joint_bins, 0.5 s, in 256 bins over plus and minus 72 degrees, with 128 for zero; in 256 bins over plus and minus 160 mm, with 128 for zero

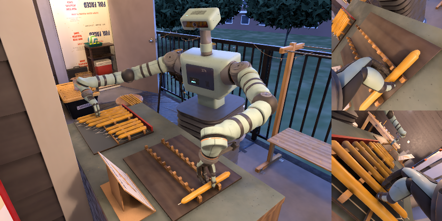R joints 57 58 -24 47 145 -113 -49, 566 -394 904, 2 17 -99, 18 97 17, 20, tips 14 23 105, 18 55 105, 3 55 105. L joints 74 63 -61 59 132 -104 -58, 574 395 892, 8 40 -91, 18 90 41, 17, tips 13 -23 105, 18 -53 106, 3 -53 106. Torso joints 218. Base. Camera 1080 711 1468, -63 -64 -44, -70 71 -4

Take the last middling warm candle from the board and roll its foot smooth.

125 135 129 151 126 135 140 78 127 127 128 128 129 128 128 128 128 130 130 128 130 130 125 131 1 129 117 124 128 135 125 128 132 126 128 128 128 128
